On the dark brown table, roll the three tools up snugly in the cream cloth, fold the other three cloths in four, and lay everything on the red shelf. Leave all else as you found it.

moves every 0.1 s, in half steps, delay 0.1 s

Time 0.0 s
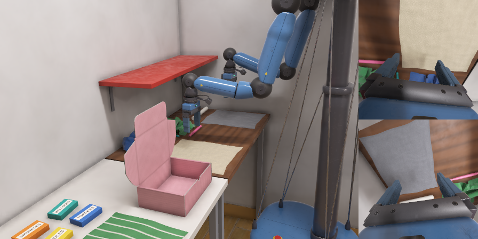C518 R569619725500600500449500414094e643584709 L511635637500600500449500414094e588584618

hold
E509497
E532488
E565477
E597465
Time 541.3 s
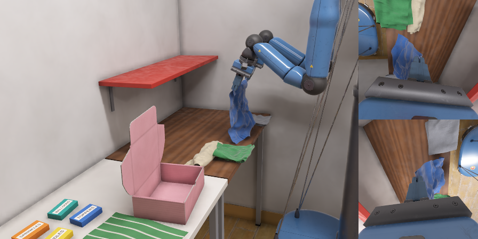C518 R588591701465592516584538461003e678573680 L561591643465592516416462538002e633573584

R480514509 L480516509498500496500
R482516508498500496500 L480516509498500496500
R482516508498500496500 L482516508498500496500
R482518508498500496500 L482516508498500496500
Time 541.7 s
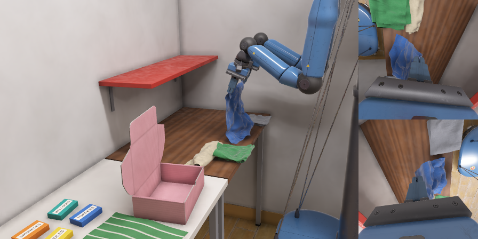C518 R583594703467593515585536461003e674573681 L557595645467593515415464539002e629573587

R482518508498500496500 L482518508498500496500
R482518508498500496500 L484520507498500496500
R484518507498500496500 L484518507
R484520507498500496500 L484518507498500496500
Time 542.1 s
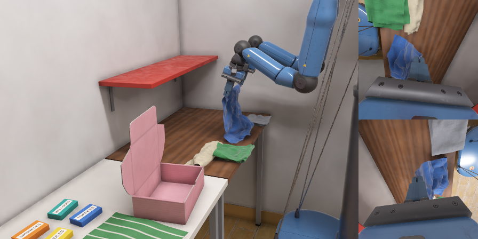C518 R579599705471595513586532460003e668573682 L552599647470595513414468539002e625573590

R484520507498500496500 L482520508498500496500
R482518508 L482520508498500496500
R482518508499500498500 L484518507498500496500
R484520507498500496500 L484518507
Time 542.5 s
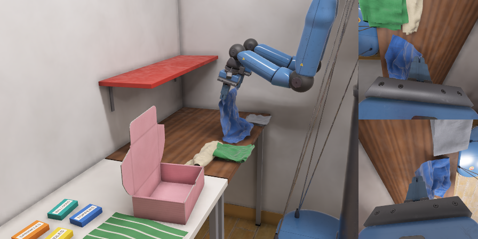C518 R575603707473595512587530460003e665572683 L549603649473595512413470540002e623572592

R484518507498500496500 L484518507499500498500
R484518507 L484518507498500496500
R484518507499500498500 L482518508
R483518510498500496500 L482520508499500498500
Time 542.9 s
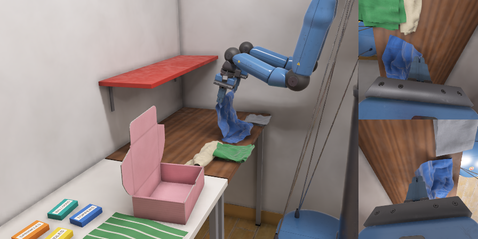C518 R571608709475596511587527460003e660571684 L544608651475596511412473540002e618571595

R483520510 L484520507499500498500
R484520507499500498500 L484518507498500496500
R485516505499500498500 L485516507
R487514506 L487514506
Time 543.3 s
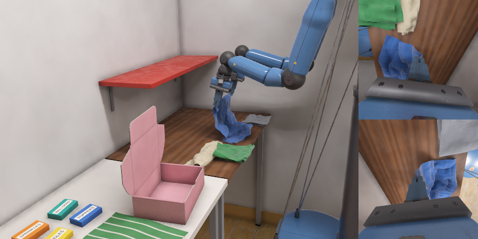C518 R567613711477597510588525460003e656570685 L540613653477597510412475540002e615570598

R491508504499500498500 L491510504499500498500
R496504502 L495506504
R498502501
hold
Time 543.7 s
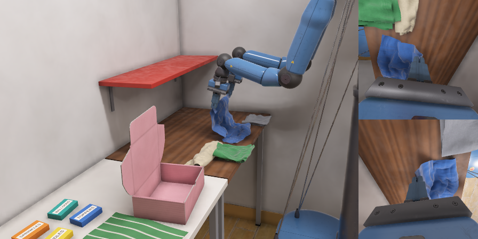C518 R565614711478597510588524459003e655570686 L539615653478597510412476540002e614569599

hold
hold
hold
hold
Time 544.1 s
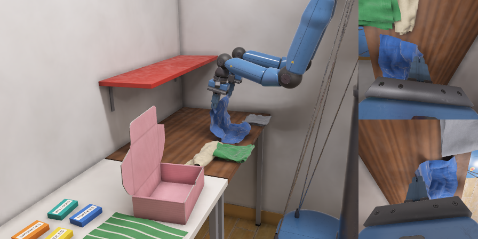C518 R565615711478597510588524460003e655570686 L539615654478597510412476540002e614569599

hold
R498502501 L498502501
R496506502 L494506501
R491510504 L488510503
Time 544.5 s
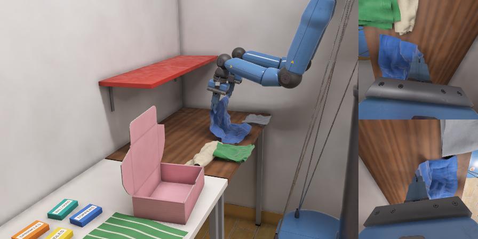C518 R565615711478597510588524460003e654570686 L538615654478597510412476540002e613569599

R485516507 L485516507
R481520506 L482522508
R479522507 L477524508
R480524509 L476524509
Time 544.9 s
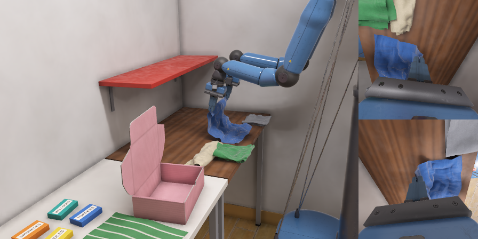C518 R561620713478597510588524460003e651568687 L534620655478597510412476540002e610568601

R480522509 L477524508
R477522508 L476524509
R477524508 L474526510
R476526509 L472530511
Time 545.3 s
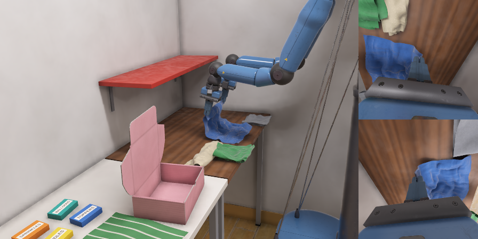C518 R556624715478597510588524460003e647567688 L529625657478597510412476540002e606566603

R476526509 L475530512
R480522509 L478522510
R489516505 L485516505
R505506496498500495500 L503508497498500495500
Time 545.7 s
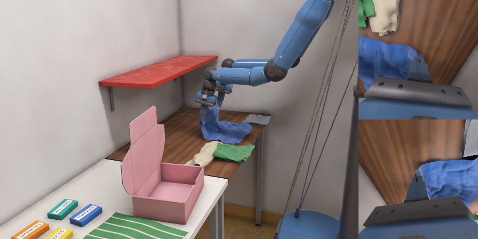C518 R552630717478597510588524459003e641564690 L523632660478597510412476540002e600562607

R521498488494500487500 L521498488494500487500
R534496482493500484500 L534494482493500484500
R540496477493500484500 L539496480493500484500
R538500478493500484500 L539502480493500484500
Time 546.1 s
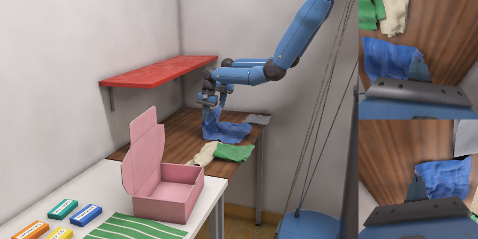C518 R558630713489599505590512459003e641564690 L530631656489599505410488541002e600563607

R534506482493500485500 L536506482493500485500
R533514485494500487500 L532512483494500487500
R533518485494500487500 L530518484494500487500
R532520483494500487500 L530520484494500487500
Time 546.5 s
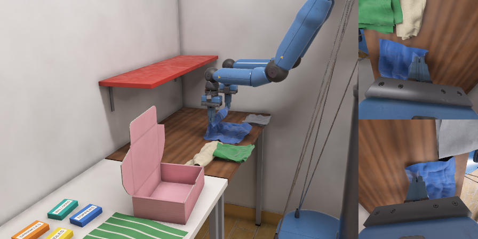C518 R565633710499600500591501458003e643565689 L537634652499600500409499542002e602564606

R530520484494500487500 L530518484494500487500
R528520485495500489500 L528518485495500489500
R529520487495500489500 L527520488495500489500
R527522488495500489500 L525522488495500489500
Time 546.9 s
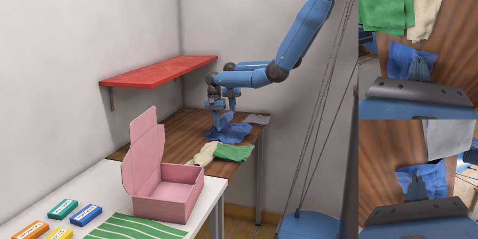C518 R571637707507600497591492458003e643565689 L542638649507600497409508541002e602564605

R525522488496500491500 L524522489496500491500
R525524488496500491500 L524522489496500491500
R525524488496500491500 L525522488495500489500
R525524488496500491500 L524522489496500491500
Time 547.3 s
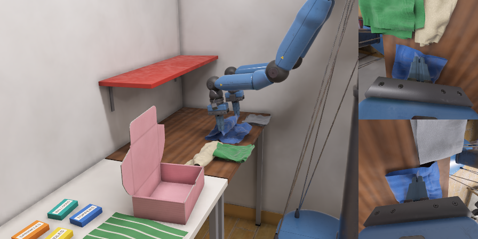C518 R577642704514599493590484459003e644565689 L548643647515599493410516541002e602564606

R525524488496500491500 L524522489497500493500
R525524488497500493500 L524522489497500493500
R524524489497500493500 L524522489497500493500
R522522490498500495500 L522520490498500495500
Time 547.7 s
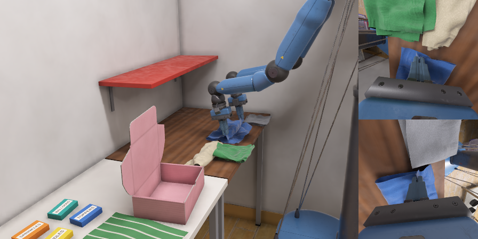C518 R582648701520597491589477459003e644566689 L553648645521597491411523540002e602564606

R518518492498500495500 L518516492498500495500
R515512493 L513512494
R507506497 L507506497
R504504498
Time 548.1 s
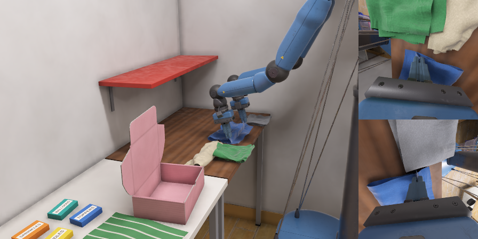C518 R586651700524597489588474460003e645566688 L557651643524597489412526540002e603564606

hold
L500500500
hold
R500498500499500498500 L500500500499500498500
R502498499498500496500 L502500499498500496500
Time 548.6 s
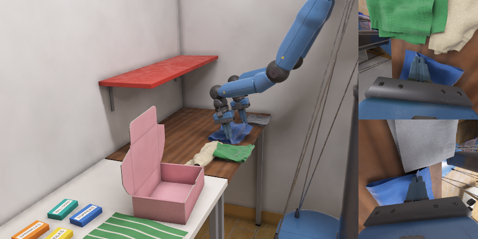C518 R586652700524597489588474460003e644566688 L557652643524597489412526540002e602564606

R502500499498500495500 L502498499498500495500
R505502498495500489500 L504498498495500489500
R507502497493500485500 L507500497493500485500
R507504497493500484500 L505502498493500484500
